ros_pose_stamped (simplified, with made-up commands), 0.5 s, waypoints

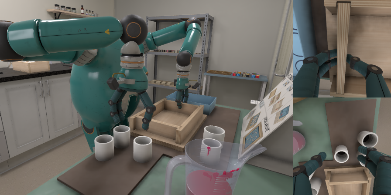R 374 -396 1008, -1 0 -100, -100 4 1, 71, tips 0 -45 145, 12 43 146, -12 43 146. L 366 75 916, 1 5 -100, -4 -100 -5, 11, tips 0 14 144, 12 -14 146, -12 -14 146. Base. Camera 631 -789 1214, -46 84 -28, 88 48 3
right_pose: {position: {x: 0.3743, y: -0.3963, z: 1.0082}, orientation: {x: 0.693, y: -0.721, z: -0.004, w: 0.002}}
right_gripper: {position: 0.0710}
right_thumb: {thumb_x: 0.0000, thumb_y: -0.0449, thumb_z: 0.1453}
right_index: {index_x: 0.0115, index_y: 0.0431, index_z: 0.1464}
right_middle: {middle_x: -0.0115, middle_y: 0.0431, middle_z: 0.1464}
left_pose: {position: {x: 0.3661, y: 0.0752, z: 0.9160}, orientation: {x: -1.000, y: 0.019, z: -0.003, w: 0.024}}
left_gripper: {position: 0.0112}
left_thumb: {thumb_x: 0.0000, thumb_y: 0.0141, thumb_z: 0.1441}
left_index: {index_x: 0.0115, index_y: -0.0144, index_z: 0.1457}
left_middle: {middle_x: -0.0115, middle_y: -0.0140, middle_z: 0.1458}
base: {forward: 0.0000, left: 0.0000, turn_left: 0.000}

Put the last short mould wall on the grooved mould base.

right_pose: {position: {x: 0.3773, y: -0.3824, z: 1.0012}, orientation: {x: 0.693, y: -0.721, z: -0.004, w: 0.002}}
right_gripper: {position: 0.0714}
right_thumb: {thumb_x: 0.0000, thumb_y: -0.0453, thumb_z: 0.1458}
right_index: {index_x: 0.0115, index_y: 0.0435, index_z: 0.1464}
right_middle: {middle_x: -0.0115, middle_y: 0.0435, middle_z: 0.1464}
left_pose: {position: {x: 0.3677, y: 0.0760, z: 0.9154}, orientation: {x: -1.000, y: 0.019, z: 0.002, w: 0.025}}
left_gripper: {position: 0.0002}
left_thumb: {thumb_x: 0.0000, thumb_y: 0.0143, thumb_z: 0.1441}
left_middle: {middle_x: -0.0115, middle_y: -0.0141, middle_z: 0.1457}
base: {forward: -0.0002, left: -0.0001, turn_left: 0.000}
